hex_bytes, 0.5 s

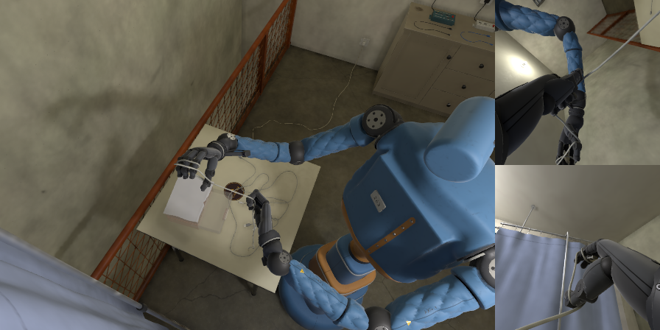R -119 771 422, -24 8 -97, -40 -91 2, 60, tips 17 9 121, 27 84 125, 6 85 125, -16 84 121. L 2 896 412, -86 0 51, -51 0 -86, 0, tips 65 -95 79, 25 -54 80, 6 -55 84, -14 -52 81. Camera 2377, 2 85 52, 100 -3 0

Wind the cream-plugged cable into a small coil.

4F33D9736B545BB6D544F8008008008008008008007F17F38008008008007FA803800800800FFF800800800800800800800800800800800800
